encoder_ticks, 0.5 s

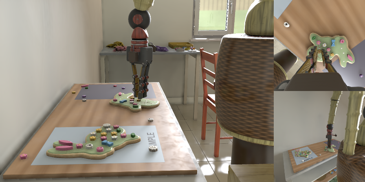R joints -11 21 46 98 1 14 -62, 477 88 67, 0 0 -100, 95 -30 0, 15. Torso joints 368. Base. Camera 118 1092 353, 33 -91 -25, -94 -34 -1
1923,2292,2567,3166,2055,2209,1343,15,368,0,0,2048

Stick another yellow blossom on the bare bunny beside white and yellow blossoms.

1923,2314,2574,3151,2052,2196,1355,10,368,0,0,2048
